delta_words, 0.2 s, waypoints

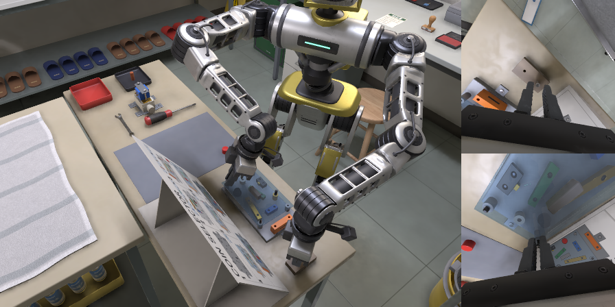R -2 752 612, -37 93 -2, 5 0 -100, 8. L 160 755 379, 0 100 0, -40 0 -92, 18. Base. Camera 803, 0 73 69, 100 0 0

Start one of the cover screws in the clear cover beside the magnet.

R down 3 close 8 B500500500
